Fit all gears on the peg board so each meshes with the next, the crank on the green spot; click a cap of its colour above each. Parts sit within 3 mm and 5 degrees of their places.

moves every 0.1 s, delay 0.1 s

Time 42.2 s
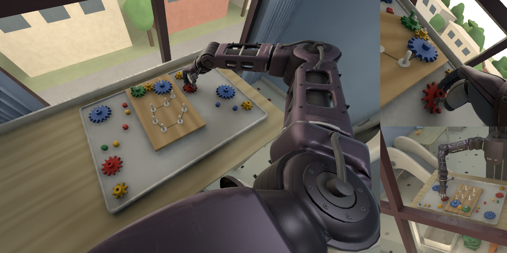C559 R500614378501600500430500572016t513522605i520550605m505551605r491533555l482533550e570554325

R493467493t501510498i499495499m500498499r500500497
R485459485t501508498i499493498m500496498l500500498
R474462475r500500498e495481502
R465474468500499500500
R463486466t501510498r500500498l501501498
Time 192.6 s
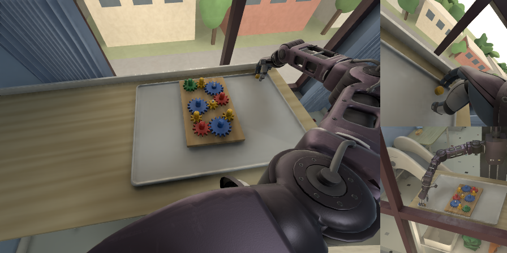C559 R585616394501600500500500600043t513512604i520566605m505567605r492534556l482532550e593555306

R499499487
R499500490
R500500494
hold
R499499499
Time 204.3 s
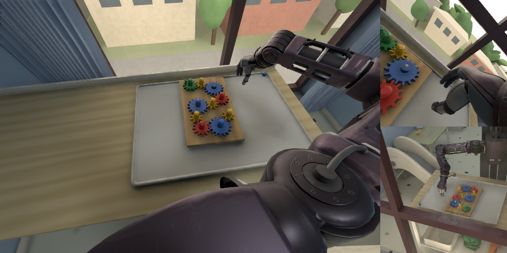C559 R558598373500600499495501600042t512512605i520567606m505567605r492534555l482533550e601551296

R547501536501520499500
R548504536501520499500
R547507536501520500500e488504519
R546511535501520500500e484505522
R545516535501520499500e479507525
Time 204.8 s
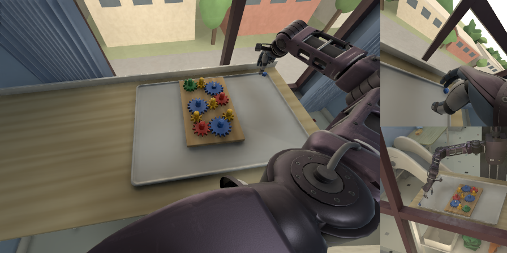C559 R580600389499600499525501597042t513512605i520567606m505567605r492534555l482533550e597553301

R537523529500519499500
R526528520500516499500
R513526510501511499500
R504516504
R500506500501502499500
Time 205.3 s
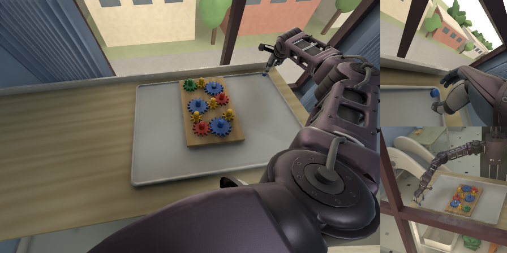C559 R594612399499600500550501587042t513512605i520567606m505567605r492534555l482533550e588557311

hold
hold
hold
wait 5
R499502498
R498506498
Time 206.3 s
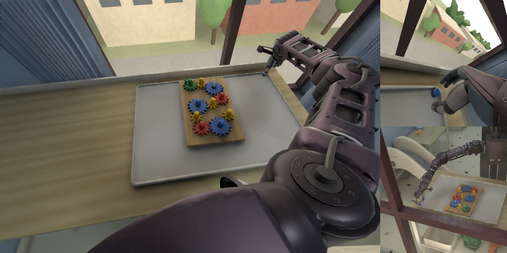C559 R594612400500600500550500586042t513512605i520567606m505567605r492534555l482533550e587558312

R499508498
R498508498
R495504492
R491501485
R490499481
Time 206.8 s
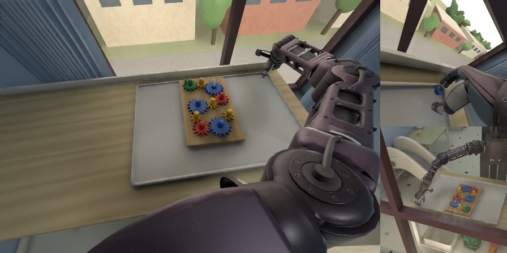C559 R593616398500600500550500586042t513512605i520567606m505567605r492534555l482533550e588559311

R490499482
R492499487
R494499492
hold
R498500498
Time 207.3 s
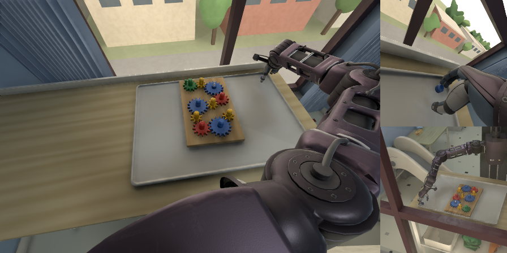C559 R589616391500600500550500586042t513512605i520567606m505567605r492534555l482533550e593557306

hold
hold
hold
R502499504500501500500t500505500i500495500m500495500
R503500508500503500500
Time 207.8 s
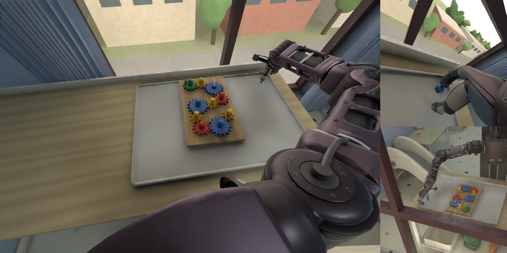C559 R589616391500600500550500586042t513512605i520567606m505567605r492534555l482533550e593557306

R503501509500504500500t500505500i500494500m500495500
R503503507500504500500t500504500i500494500m500495500
R502504503t500504500i500494500m500495500
R500505500t500504500i500494500m500495500
Rt500505500i500494500m500494500
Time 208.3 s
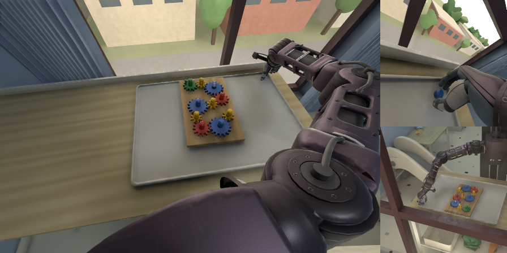C559 R591617395500600500555500584028t513518605i520558606m505559605r492534555l482533550e590558309

Rt500505500i500494500m500494500
Rt500505500i500494500m500494500
Rt500505500i500494500m500494500
Rt500501500i500496500m500499500
Rt500506498i499497498m500498498l500500499
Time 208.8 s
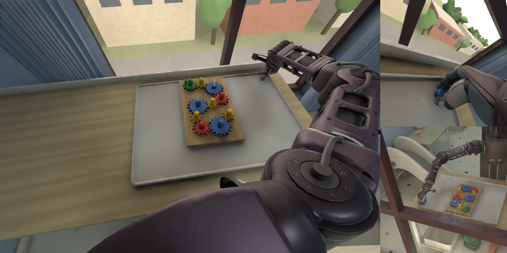C559 R591618395500600500555500584015t513523605i520550606m505551606r492534555l482533550e590559309

Rt501510497i499497498m500497498r500500497l500500498
R498493499500498500500l501500498
R495479498500495500500t501508498i499496499m500495499l501500498
R485469494500490500500i499495499r500500498l501500498
R470465488500485500500r500500498l500500498
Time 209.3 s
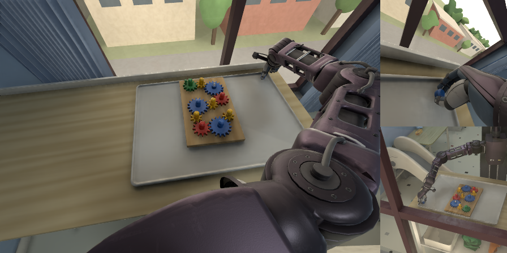C559 R590615394500600500552500585014t513524604i520550605m506551606r492534553l483533548e590558308

R456470483500481500500m499495498r500500498
R447476480500479500500t500509498i499495498r500501498l500501498
R443484479500479500500
R441489479500479500500r500501498
R440493478499479500500t501509498l500501499
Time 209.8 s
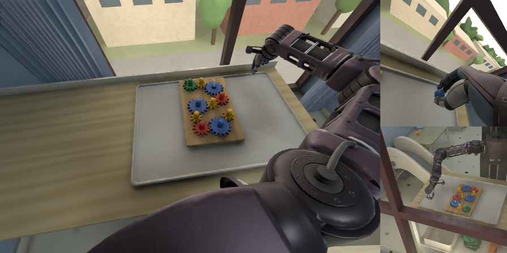C559 R567602386501600501521499598014t512524605i520549605m505551606r492535550l482534545e595554304

R439496478499478500500e496498506
R440498478499478501500
R441498478500479501500
R444500479500480501500
R452500482500483500500
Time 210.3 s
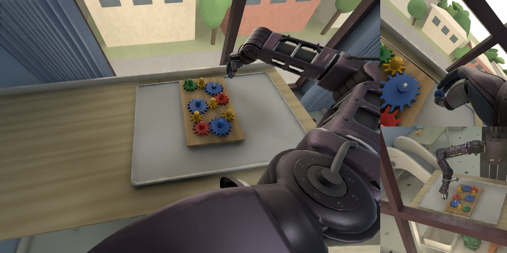C559 R538600376501600500484500599014t513524605i520549605m505551606r492535549l482534544e592554308

R467500487500488500500
R483501493
R495502498
R499503500
hold
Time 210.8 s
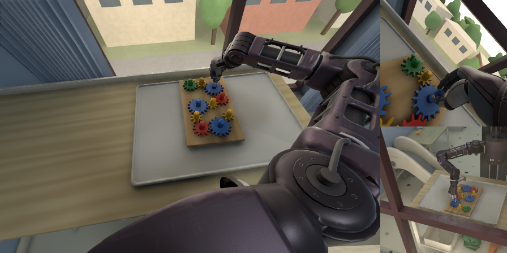C559 R527601372500600500471500596014t513524605i520549605m505551606r492535549l482534544e589555310

hold
R500499499
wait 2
R499502499
R499506498
R499509498
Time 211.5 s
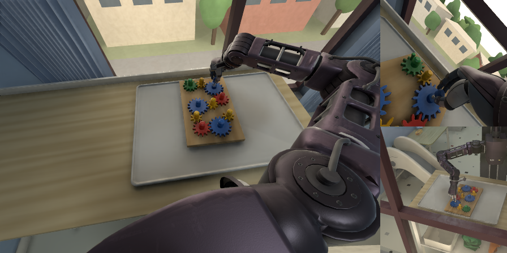C559 R527601372500600500471500596014t513524605i520549605m505551606r492535549l482534544e589555310

R500509498
R500508499
R500506499
R499504500
hold
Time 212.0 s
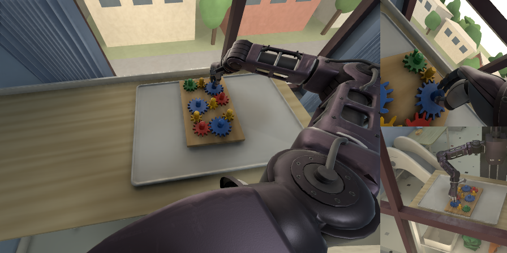C559 R527606371500600500471500596014t513524605i520549605m505551606r492535549l482534544e589557310

hold
R500500499t501507498i499497499m500496498
R500499499t500502500i500499500m500499500
Rt500499500i500501500m500501500
R500497498t500497500i500503500m500503500
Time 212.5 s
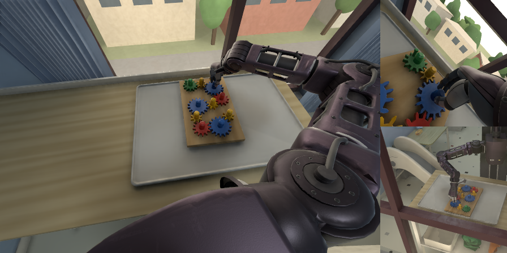C559 R527606371500600500471500596015t513523605i520550606m505551606r492535549l482534544e589557310

R500490496t500495500i500505500m500505500
R501483495t500494500i500510500m500510500r500499502l500500501
R502485489t500498500m500507500r500498503
R504494484i500505500r500499505l500499504
R503503487i500501500m500500499l500499504
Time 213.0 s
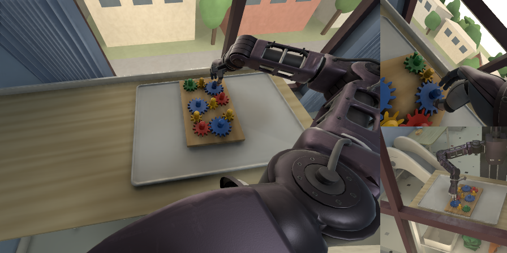C559 R528601367500600501471499596030t513518605i520560606m505560606r492533552l482534546e592555308

R502510494
R500517497r500500502
R500522497499500500500l500499502
R501522496m500501501
Ri500500501
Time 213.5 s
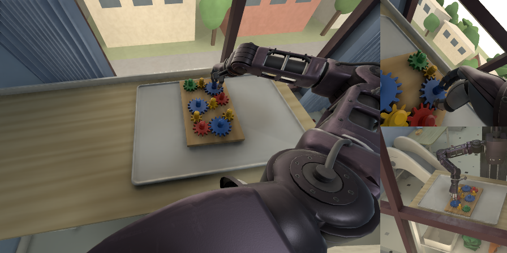C558 R528603367499600504471496596029t513519605i520560605m505560604r492533555l482533550e593556308

R501521498m501500502
hold
hold
R500507501m501501503
R498496505
R496497512
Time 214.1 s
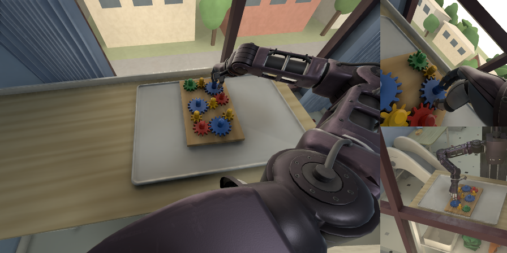C558 R528603367499600503471497596028t513519605i520559605m505559605r492533555l482532550e593555307

R494501515e490498511
R495502511m500501500
Rm500500499
hold
hold
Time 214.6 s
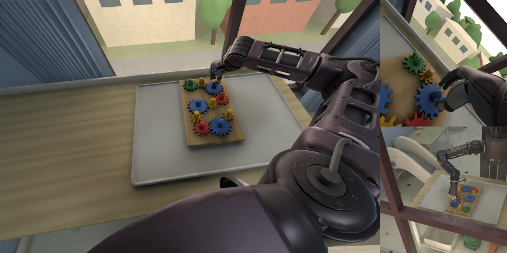C559 R527603371500600500471500596028t513519605i520560606m506560606r492533555l482532550e590555310

R499506499t500506500i500494500m499493500
R499511499
R500510499i500493500
Rt500505500i500493500m500493499
R499500499t500505500i500494500m500494500
R499497499t500501499i500497499m500498499
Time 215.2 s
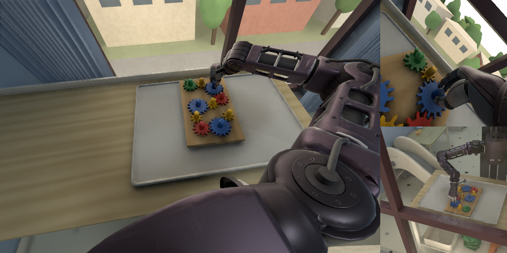C559 R527606371500600500471500596016t513524605i520553606m505553606r492533555l482532550e589556310

R499495499t500505498i499496498m500497498r500501499l501501499
R499493499i499497498r500500498l501500498
Ri499497499
Rr500500498l500500498
Rm500498499
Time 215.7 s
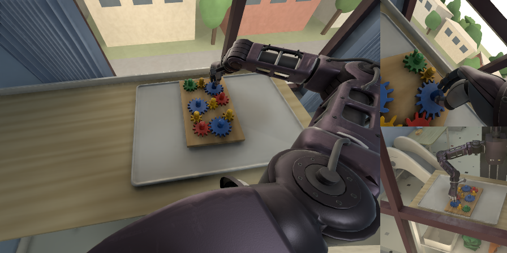C559 R527605371500600500471500596014t513525604i520551605m505552606r492533554l483533549e589556310

R500499499m500498499r499501498l500501498
hold
R500492499t500501500i500499500m500499500
R500478499500501500500t500499500i500501500m500500501r501500501l500499501
R506462500500502500500t500495500i500506500m500505500l500500501
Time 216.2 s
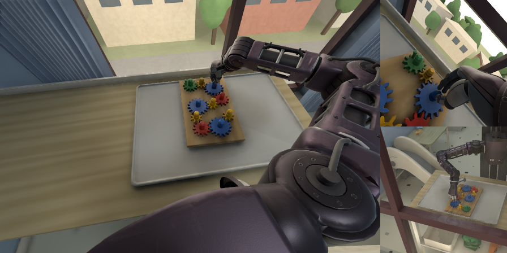C559 R527601371500600500471500596009t513528604i520549605m505550605r492534551l482533547e590555310

R515452502500503500500t500483501i500516500m500517500r500500502l500500501
R529454504500503500500t500477501i500524500m500519500l500500501
R543465506500503500500i500520500m500519500r499500502l500500501
R549479506500503500500t500489500l500500501
R547490506500503500500r500500502l500500501
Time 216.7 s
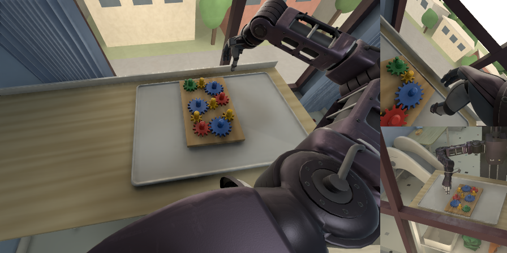C559 R540583373500600500476500597054t513506605i520573605m505572606r492534554l482533548e594550306

R533497504l500500501
R516500502500502499500m500501500
hold
R499500500l501500501
hold
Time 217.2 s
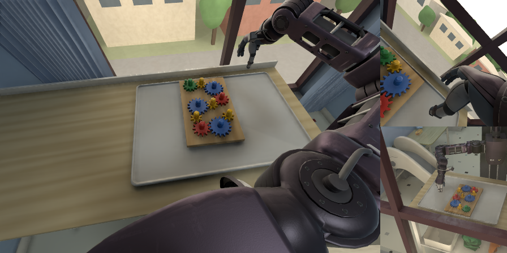C559 R552582374500600500479500598059t513503605i520575605m505575605r492534555l482533549e598549300

hold
hold
hold
R499500500
hold
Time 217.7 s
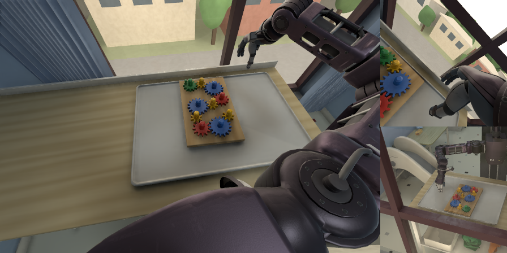C559 R552582375500600500479500598059t513503605i520575605m505575605r492534555l482533550e598549300

hold
hold
hold
hold
hold
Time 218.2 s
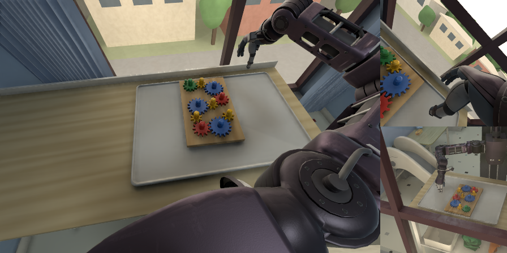C559 R552582375500600500479500598059t513503605i520575605m505575605r492534555l482533550e598549300

done
